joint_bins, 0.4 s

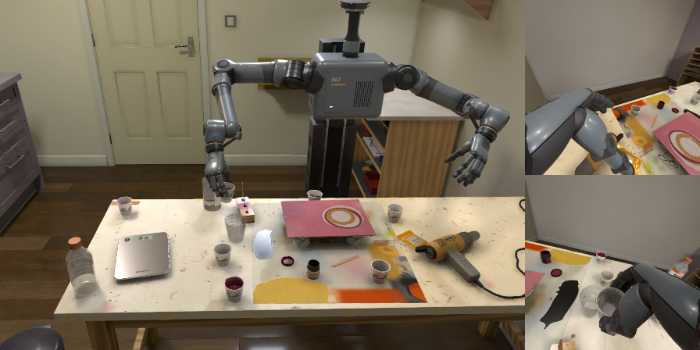R joints -48 83 23 115 74 -27 39, 454 -502 929, 14 31 -94, 95 -32 3, 42, tips 17 16 123, 26 75 124, 6 75 124, -13 41 62. L joints 13 68 -4 116 90 -59 32, 558 245 1055, -10 -61 -79, -99 16 0, 96, tips 17 13 122, 29 -106 123, 6 -107 125, -18 -107 121. Torso joints 679. Base. Camera 1731 -465 1683, -88 6 -48, 6 100 1

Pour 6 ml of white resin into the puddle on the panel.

140 124 124 81 172 128 99 74 128 128 128 128 128 128 128 128 128 128 128 128 128 128 128 128 128 128 129 255 128 128 128 128 128 128 128 128 128 128 128 128 127 128 128 128
